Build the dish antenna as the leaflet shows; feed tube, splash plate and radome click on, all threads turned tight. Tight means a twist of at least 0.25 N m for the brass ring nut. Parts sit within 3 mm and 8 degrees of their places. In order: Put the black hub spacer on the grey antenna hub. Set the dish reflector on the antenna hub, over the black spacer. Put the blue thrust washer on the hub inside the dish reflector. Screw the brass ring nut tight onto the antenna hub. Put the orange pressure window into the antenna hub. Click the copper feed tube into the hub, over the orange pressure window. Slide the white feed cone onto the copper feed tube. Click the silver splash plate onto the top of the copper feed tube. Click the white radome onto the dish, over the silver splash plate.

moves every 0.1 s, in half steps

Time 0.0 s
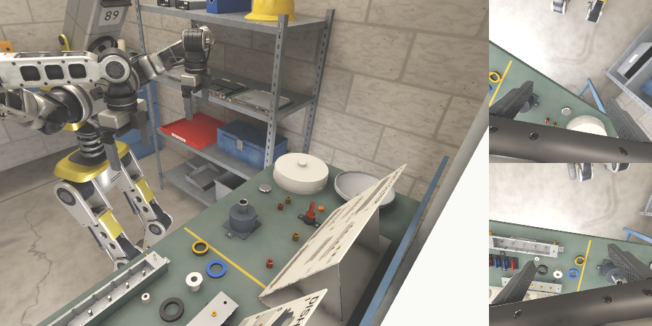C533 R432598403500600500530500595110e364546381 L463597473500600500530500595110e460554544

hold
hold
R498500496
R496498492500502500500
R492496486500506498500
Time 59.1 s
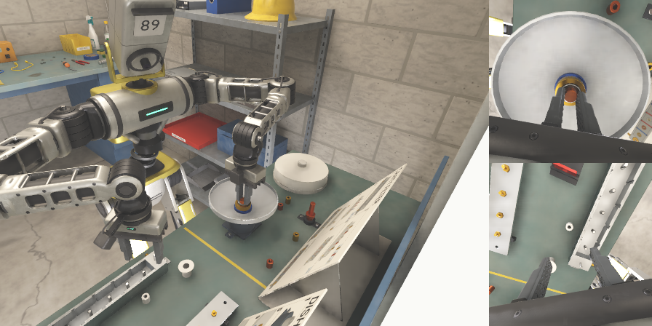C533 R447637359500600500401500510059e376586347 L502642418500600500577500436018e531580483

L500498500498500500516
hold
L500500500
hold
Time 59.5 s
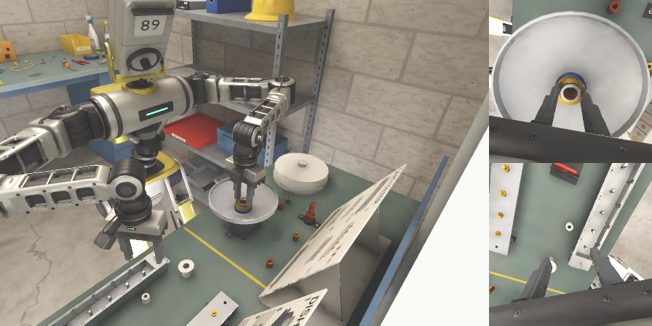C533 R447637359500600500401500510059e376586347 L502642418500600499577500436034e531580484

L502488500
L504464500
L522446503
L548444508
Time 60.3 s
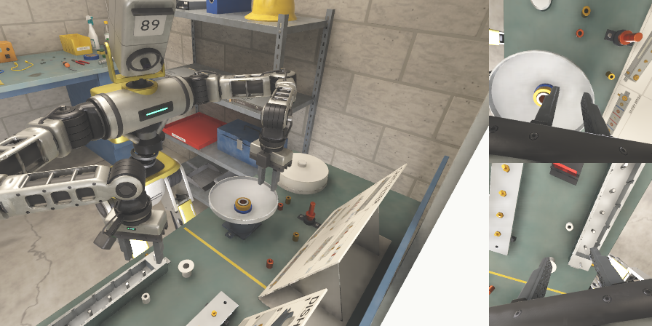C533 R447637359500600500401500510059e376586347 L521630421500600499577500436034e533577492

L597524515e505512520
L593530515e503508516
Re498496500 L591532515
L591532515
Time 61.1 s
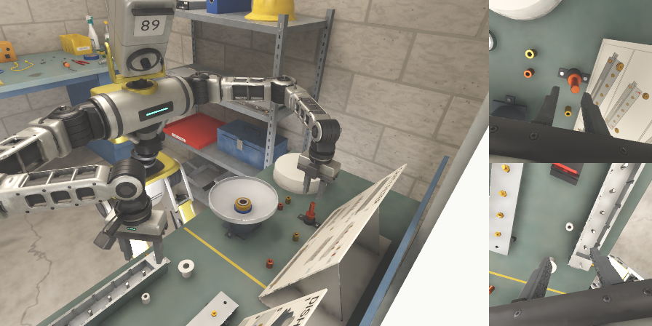C533 R447637359500600500401500510059e375585347 L555642426500600499577500436034e534583496

hold
hold
hold
L502512490
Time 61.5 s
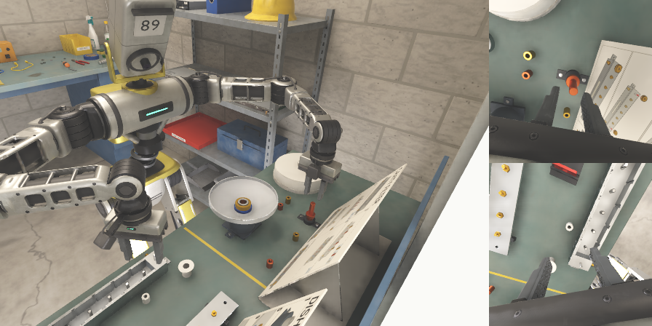C533 R447637359500600500401500510059e376585347 L556642426500600499577500436034e534583496

L503526484
L502538488
L500542496
L500542500
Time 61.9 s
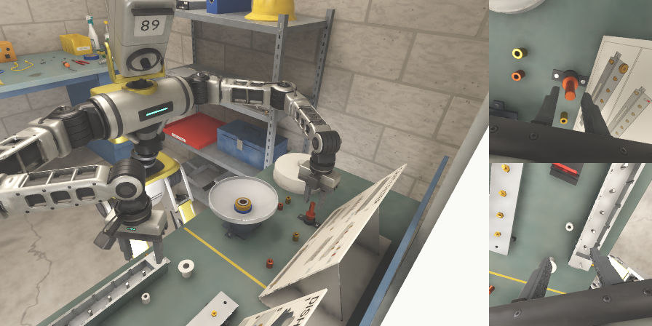C533 R447637359500600500401500510059e376585347 L556649424500600499577500436034e534587493

L500540500
L500536500
L500532500
L500518500
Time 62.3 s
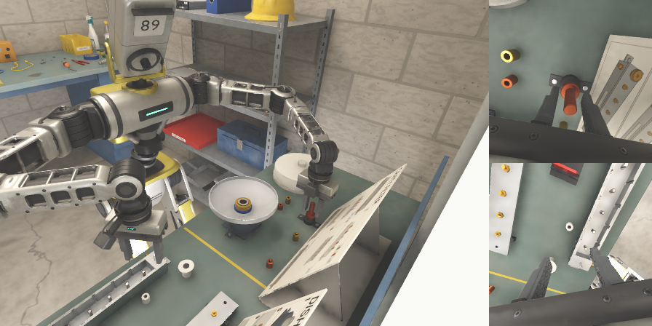C533 R447637359500600500401500510059e376585347 L556658424500600499577500436034e534591492

hold
hold
L500498500502500500466
hold
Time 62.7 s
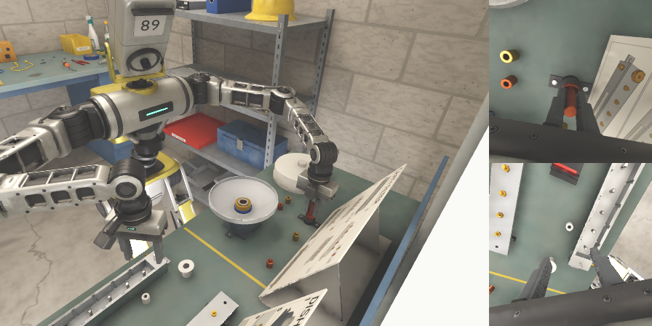C533 R447637359500600500401500510059e376585347 L556658424500600500577500436015e534591492

L500500500500500500500
hold
hold
L500498500
L500492500
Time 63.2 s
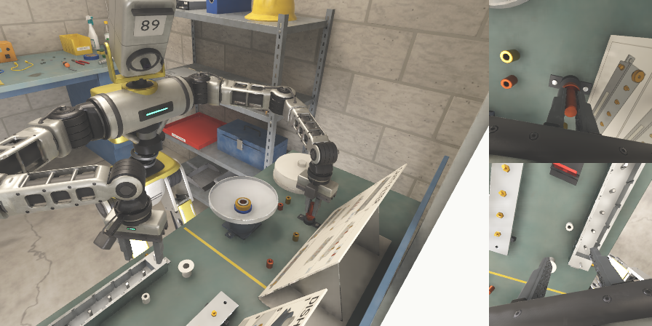C533 R447637359500600500401500510059e376585347 L556658424500600500577500436015e534591492

L500474500
L498454498
L496434498e500464502
L494422500
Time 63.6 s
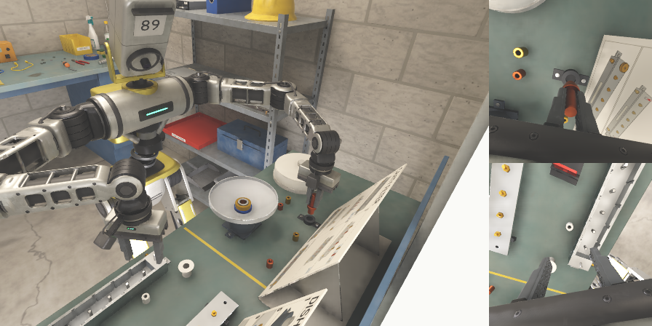C533 R447637359500600500401500510059e376585347 L556647424500600500577500436015e534587493

L478412499
L458410495
L436420492
L418436489
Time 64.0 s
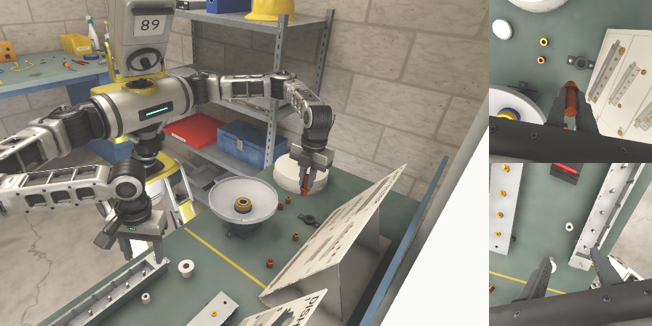C533 R447637359500600500401500510059e376585347 L545629423500600500577500436015e534579494

L403458487e496474496
L395476486e494474490
L393492486
L391502486
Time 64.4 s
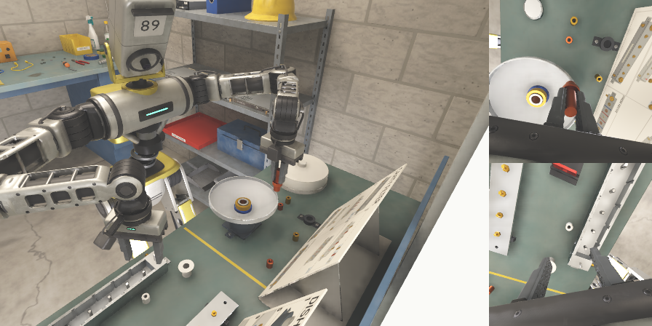C533 R447637359500600500401500510059e376586347 L523625420501600500577499436015e532574492

L393514486
L399524488
L420530491
L446530494
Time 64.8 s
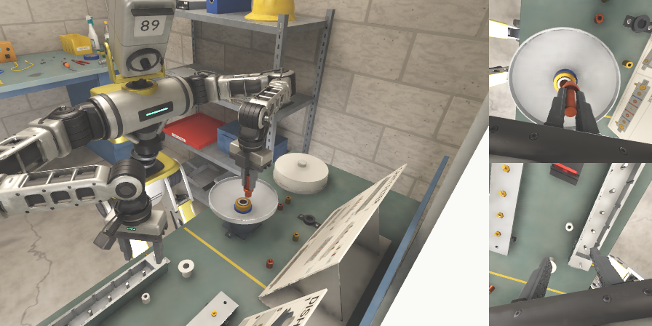C533 R447637359500600500401500510059e376586347 L504630418500600500577500436015e531575485

L474520495
L492508498
hold
hold
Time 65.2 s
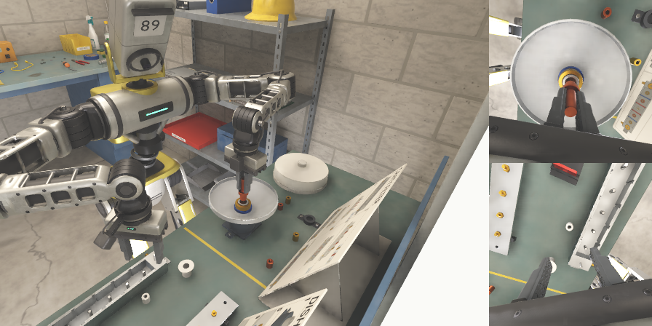C533 R447637359500600500401500510059e376586347 L502632417500600500577500436015e531576484

L502504500
L502512500
L502518502
L500520502
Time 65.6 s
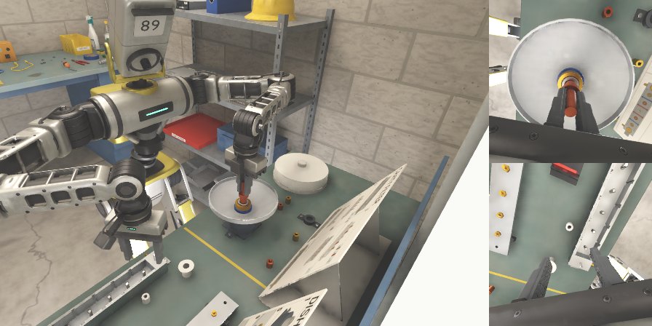C533 R447637359500600500401500510059e376586347 L502634418500600500577500436015e531577484

L500522500e500504498
L500522500
L500518500
L500514500
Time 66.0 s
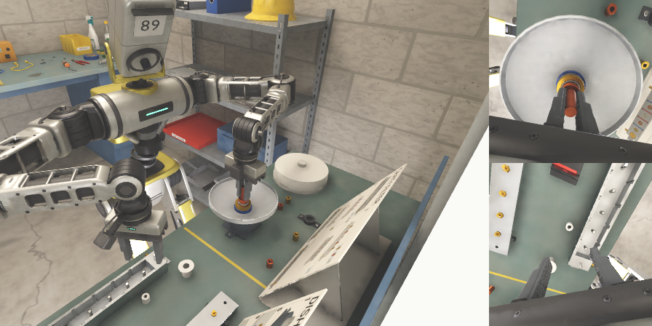C533 R447637359500600500401500510059e376585347 L502639418500600500577500436015e531579484

hold
L500502500
hold
L500500500
L500502500
L500510500
L500520500
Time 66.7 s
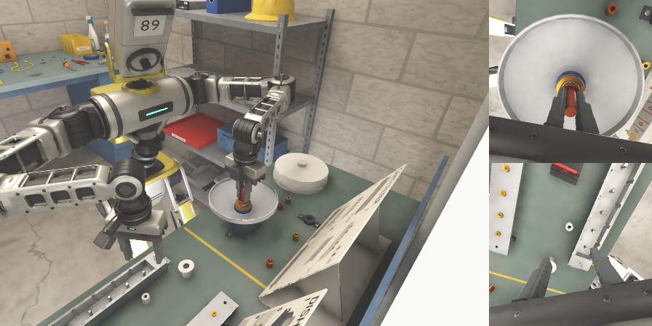C533 R447637359500600500401500510059e376585347 L502639418500600500577500436015e531579484

L500528500
L502534500
L502534500
hold
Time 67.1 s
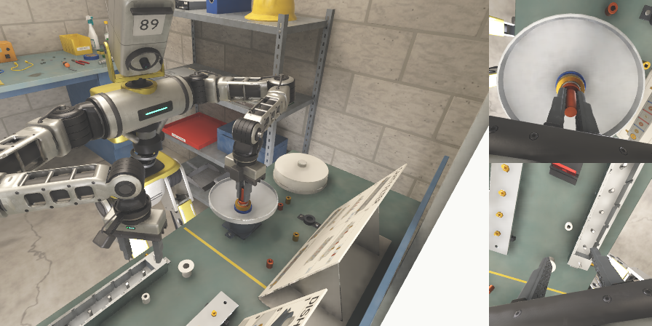C533 R446637359500600500401500510059e376585347 L502640418500600500577500436015e531580483

hold
L502520500
L502508500
L502500500
L502496500
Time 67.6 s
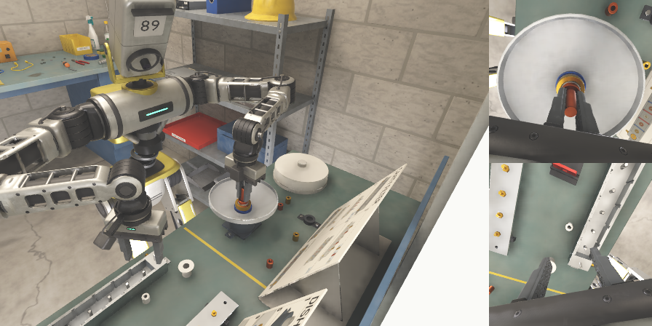C533 R447637359500600500401500510059e375586347 L502640418500600500577500436015e531580483

hold
hold
R500500500500500500494 L502496500500500500519
hold
L500498500
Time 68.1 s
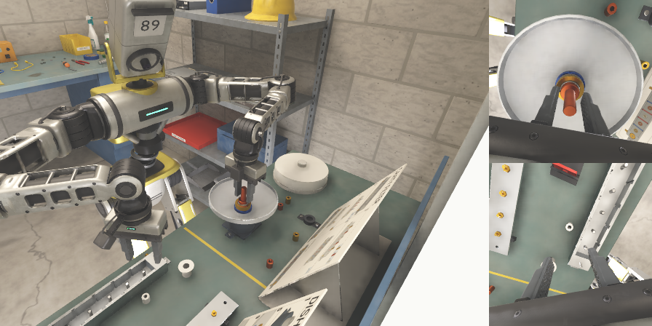C533 R447637359500600500401500510053e376585347 L502639418500600500577500436034e531579484

hold
R508508506500496500500 L498486500
R523520515500492500500 L500460500
R537532525500486500500 L508438506
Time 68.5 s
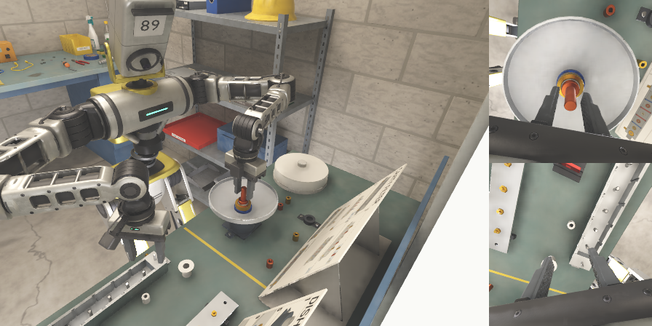C533 R448638360500600500400500508053e378586346 L502637418500600500577500436034e531578484

R549542534500480500500 L525428519e501464528
R557548540500478500500 L545442536e506470548
R559550540500478500500 L566472552
R551544534500482500500 L578498561
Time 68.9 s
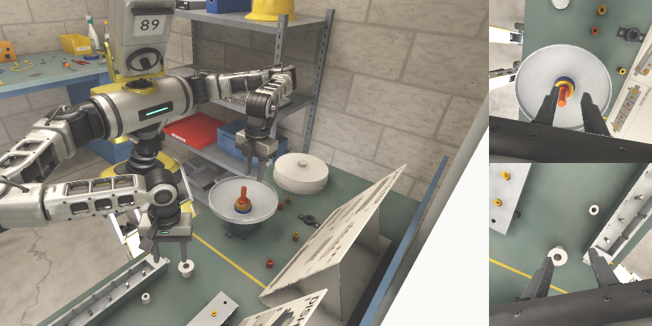C533 R460649368500600500400500492053e392590346 L511624425500600500577500436034e532573494

R539534529500486498500 L582510565
R525520517500490498500 L582514565
R510508508 L580516565
L580520563e496514566
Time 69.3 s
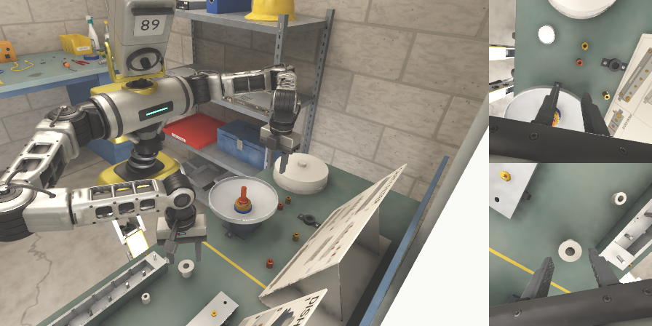C533 R466654372500600500401500484053e399592347 L528626438500600500577500436034e534577510

R500500500 L582522563e492508564
L580522563
L580524563
L580526561
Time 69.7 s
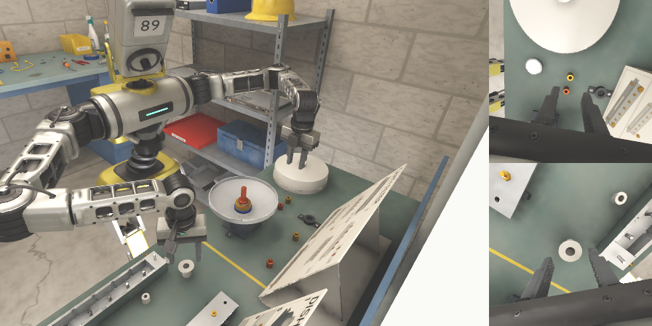C533 R466654372500600500401500484053e399592347 L544631450500600500577500436034e532580523

L580526561
L572524555
L556520544
L535512529
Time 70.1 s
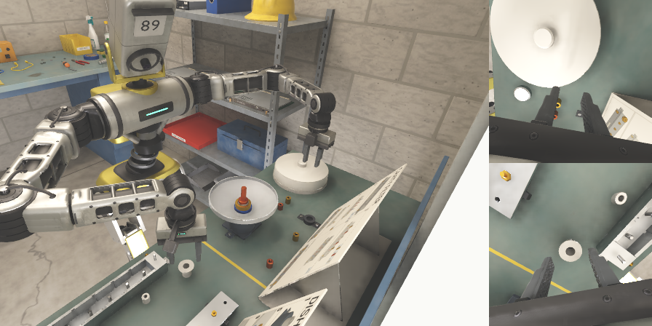C533 R466653372500600500401500485053e399592347 L561636464500600500577500436034e531583529

L516504511
hold
hold
L498500500
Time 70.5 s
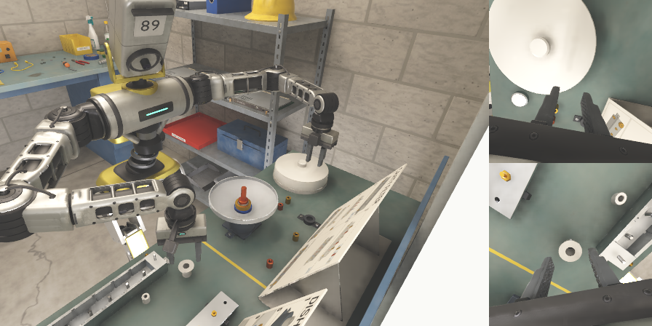C533 R466653372500600500401500485053e399592347 L563637465500600500577500436034e530584530

R500510500
R500530500
R500540500
R500538500
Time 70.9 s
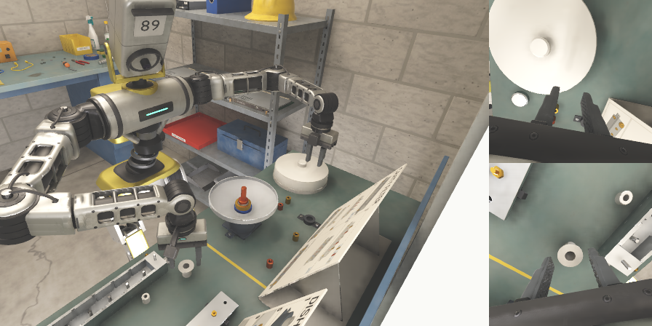C533 R466659372500600500401500484053e399594347 L563637465500600500577500436034e530584530

R502526500e506506502
R500512500e502496500
Re500498500
hold
